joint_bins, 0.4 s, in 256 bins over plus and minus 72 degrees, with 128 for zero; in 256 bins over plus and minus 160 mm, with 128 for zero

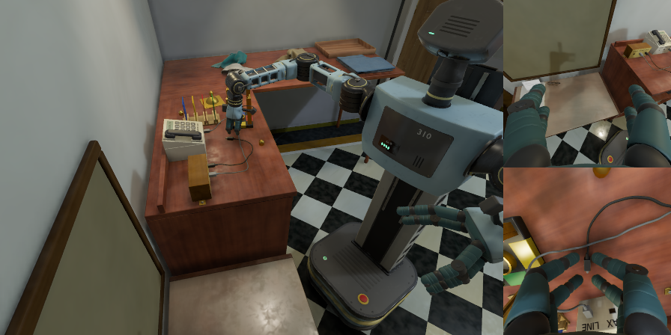R joints 83 102 -87 93 -93 82 123, 353 -600 53, 6 -8 -99, 66 75 -2, 15, tips 19 -18 129, 19 14 129, -19 14 128, -19 -14 129. L joints 24 59 16 136 -90 85 -78, 428 218 288, 63 -54 -56, -62 -78 6, 112, tips 19 66 131, 19 -66 131, -19 -66 131, -19 66 131. Torso joints 599. Base. Camera 808 276 715, -39 -63 -67, -84 54 -2

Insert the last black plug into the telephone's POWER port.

123 120 124 115 134 125 121 53 128 125 130 128 136 131 128 136 132 128 120 131 128 128 129 128 128 128 128 255 128 128 128 128 128 128 128 128 128 128 128 128 128 128 128 128
